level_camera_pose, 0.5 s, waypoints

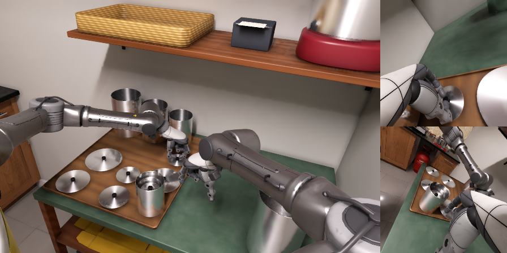R 44 574 582, 0 100 0, -75 0 66, 63, tips 10 -3 134, 16 105 135, 7 47 80, -11 43 72. L -18 709 898, 0 100 0, -99 0 -15, 1, tips 18 -37 122, 19 -62 123, 7 -47 77, -11 -44 69. Base. Camera 733, 3 52 85, 100 -5 0
R511643396500600500425500566063t500500500i500500500m500500500r500500500 L495677474500600500401500485001t500500500i500500500m500500500r500500500 B500500500

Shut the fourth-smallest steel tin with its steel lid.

Rt501500500i500499500m500501500r499500500 L495673474500600500401500485000t500496499i500503499m500500498r500499498
